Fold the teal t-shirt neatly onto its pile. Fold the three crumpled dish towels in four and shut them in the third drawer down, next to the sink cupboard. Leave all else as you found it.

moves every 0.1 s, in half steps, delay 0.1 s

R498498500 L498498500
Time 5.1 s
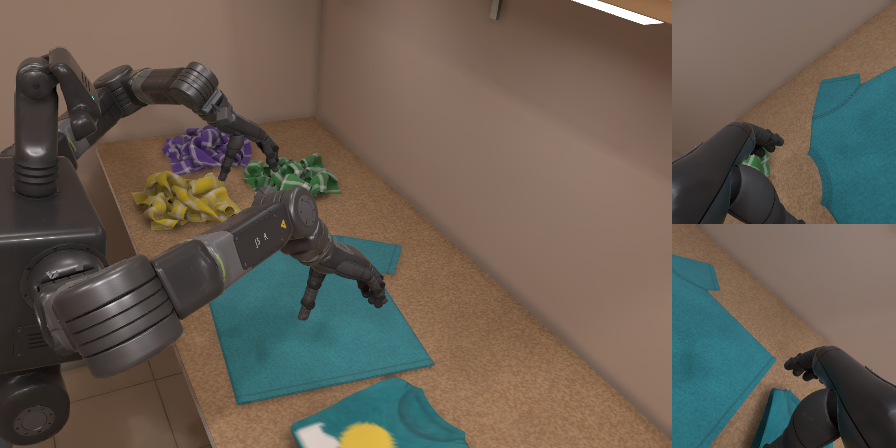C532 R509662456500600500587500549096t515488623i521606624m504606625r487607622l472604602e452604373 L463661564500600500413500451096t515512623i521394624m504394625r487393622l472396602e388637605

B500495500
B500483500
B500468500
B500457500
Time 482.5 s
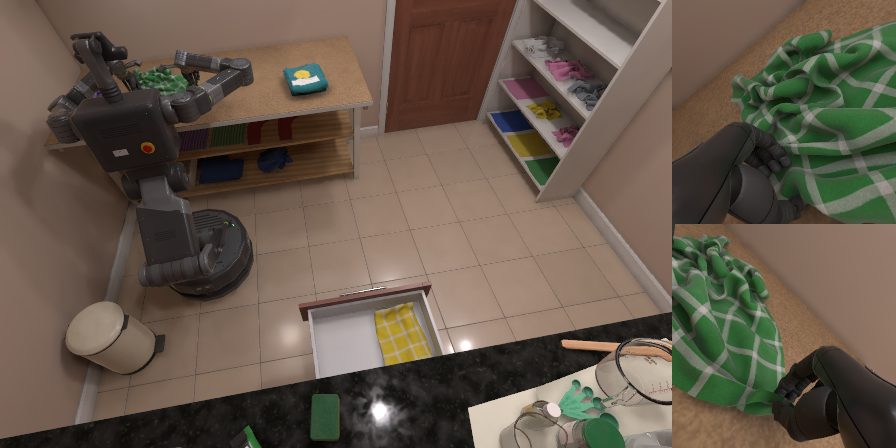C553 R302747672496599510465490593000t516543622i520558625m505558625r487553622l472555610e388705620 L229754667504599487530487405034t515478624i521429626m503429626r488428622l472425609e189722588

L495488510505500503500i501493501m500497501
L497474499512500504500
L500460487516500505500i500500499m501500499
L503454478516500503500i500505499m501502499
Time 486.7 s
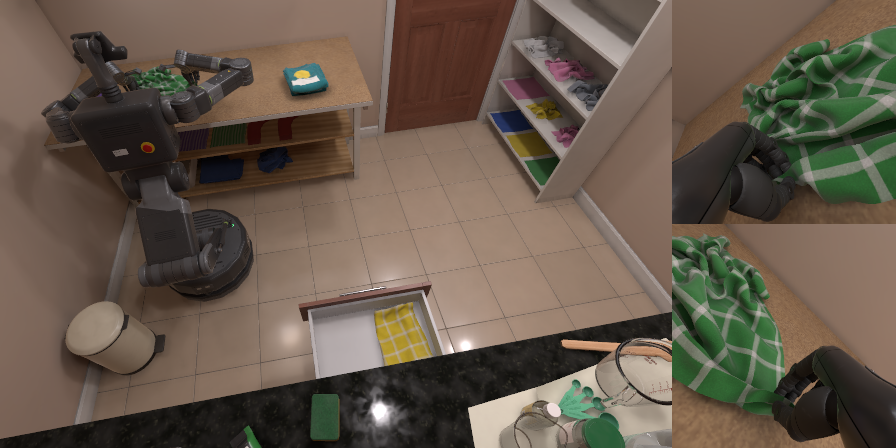C553 R302747672496599510465490593000t516543622i520558625m505558625r487553622l472555610e388705620 L229756664499600504527504404002t516457620i521441624m504438624r488440622l472438609e183725582

Lt500495499i500504499
L499502498i500505499r500501500
Lt500494498m500502500r500502500l500501500
L500502500i499506499l500501500
Ll500501500
Lt501493497m500502499r500501500l500502500
Li500506498m501503499r500501500
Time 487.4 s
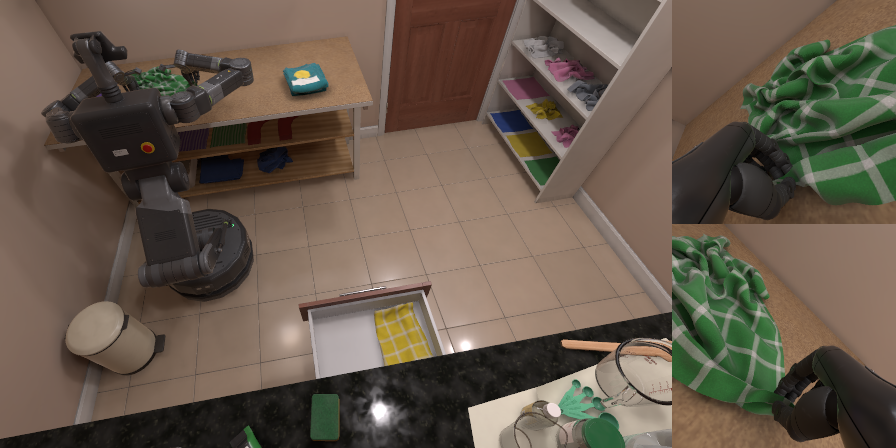C553 R302747672496599510465490593000t516543622i520558625m505558625r487553622l472555610e388705620 L229755664499600504527504404001t516457621i520443624m504440624r488443622l472441609e183725582

Lt501492497
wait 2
R499482509500502500500 L499484498500504500500r500501500
R496466518500504500500 L499464496503506501500
R494458521 L499450498504506501500
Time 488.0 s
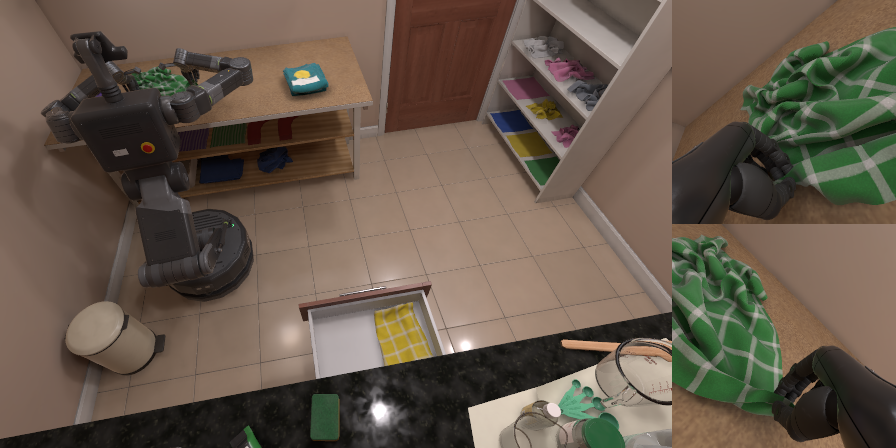C553 R302745673496599510466490593000t516543622i520558625m505558625r487553622l472555610e388704620 L229753664499600504525504403000t516457621i521443625m505441624r488444622l472442609e183725582

R496458518500502500500 L499450496504508501500
R496458518500504500500 L497450497504508501500
R496456518502504499500 L497448499504508501500
R496452518502504499500e487476506 L497446499504508501500
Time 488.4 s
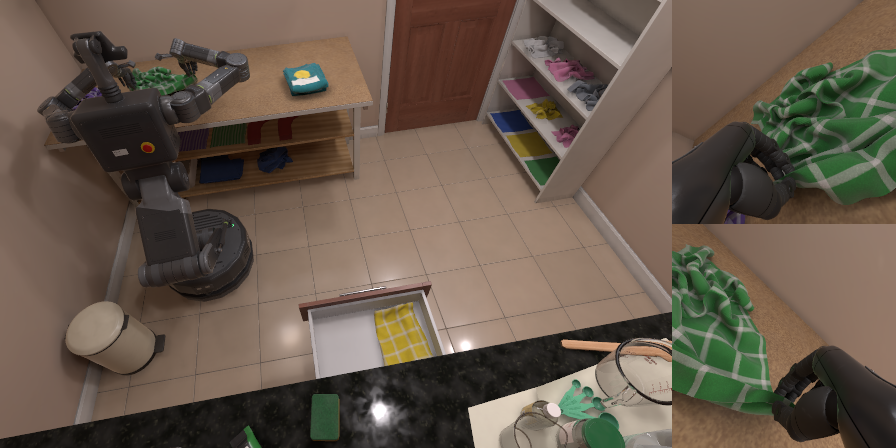C553 R301736678497599510468490594000t516543622i520558625m505558625r487553622l472555610e385701622 L229743664498600507520508402000t516457621i521442625m505441624r488444622l472442609e181721582

R497452516503504501500e487474506 L497444499504508501500t501492497
R498448513507502502500 L497440499504508501500e495470504
R498446513509500501500 L497440499504506501500i500507498e495470504
R498440513509500503500 L497434503509502501500l500501500e499470504
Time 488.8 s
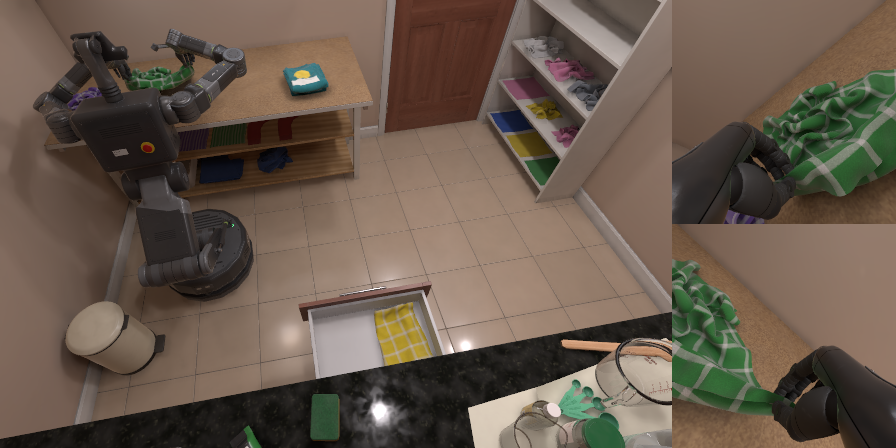C553 R300727682496599512470487595000t516543622i520558625m505558625r487553622l472555610e382696623 L228733664498599510514510402000t516457621i521442625m505441624r488444622l472442609e180715583

R497440511509500503500 L497436503511500501500
R497434511509500503500 L496430506511500501500t500491497
R497432511509500503500 L494430508511500503500
R497430511511500503500 L494426513511500503500m500502500r500501500
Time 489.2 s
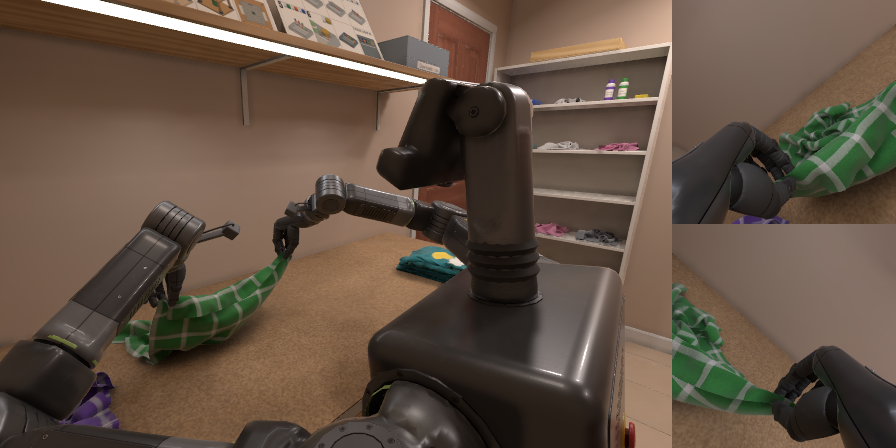C514 R468572456484598513423479560000t516543622i520558625m505558625r487553622l472555610e570551451 L419576400488598514566518427000t516457622i522442625m505441624r488444622l472443609e427568305

R492428506508500509500 L486426506509500507500i499508497
R492424506507500510500 L483422508510500509500m500503499l500501500
R492422506507500510500 L483422508510500509500t500491496
R494422507507500510500e491468493 L485420508510500509500e503460511
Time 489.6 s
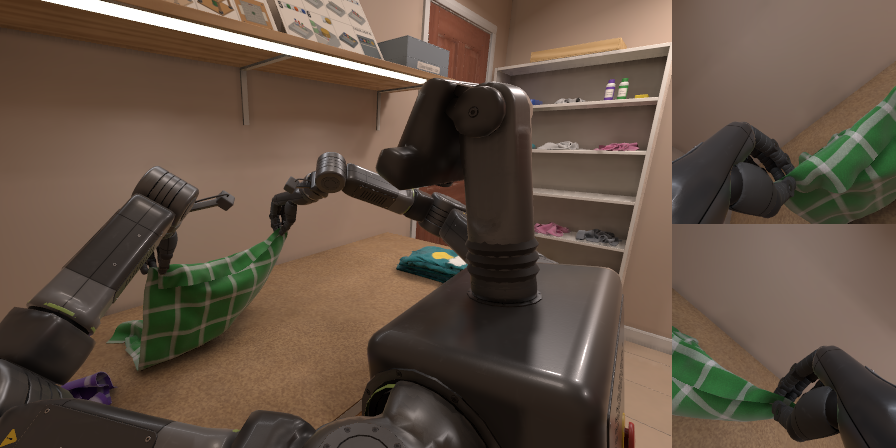C514 R466556458477596518425471559000t516543622i520558625m505558625r487553622l472555610e568546450 L416560402482596520564527428000t516457622i521442625m505442624r488445622l472444609e427561307

R494420507507500510500 L485418508510500509500e504458509
R492422506509500511500 L486420506510500509500
R492422506509500511500 L488418507512500510500
R492424506508500509500 L488420505510500509500
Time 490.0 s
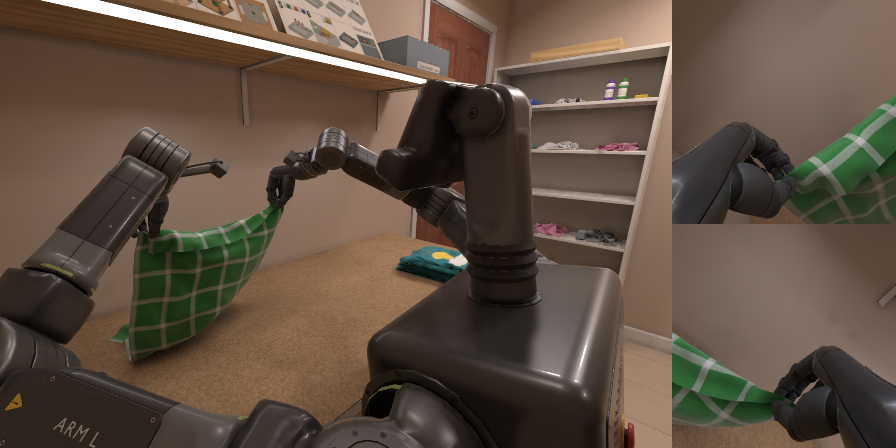C514 R463539460470592524427462557000t516543622i520558625m505558625r487553622l472555610e567539448 L412542404476593527562536431000t516457622i521442625m505442624r488445622l472444609e428553310

R492424506508500509500 L489420503510500509500
R492424506507500510500 L491424504510500509500
R494428507507500510500e489468487 L491424504510500509500
R495430505507500510500 L493426504510500509500
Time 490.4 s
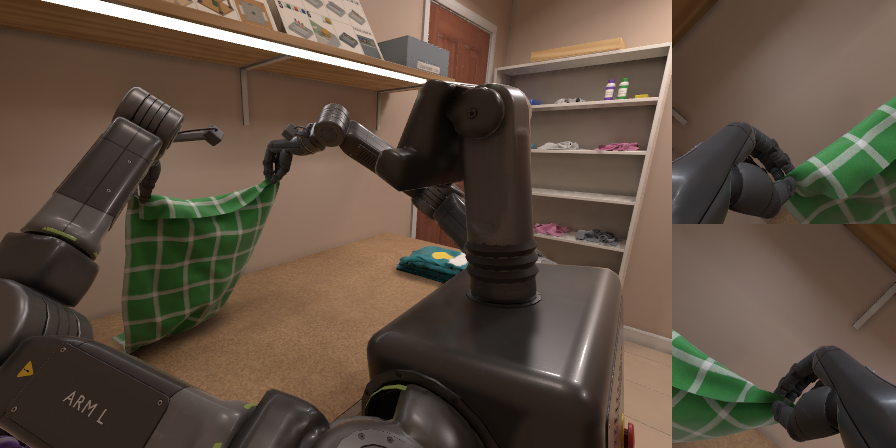C514 R461523463464589528430454554000t516543622i520558625m505558625r487553622l472555610e563534446 L409525406470589533559545433000t516457622i521442625m505442624r488445622l472444609e430545313

R495430503507500510500 L493428502510500509500
R495436505508500509500 L491432502510500507500
R495436505508500509500 L493432504509500507500
R495438503506502508500 L493436502508500509500
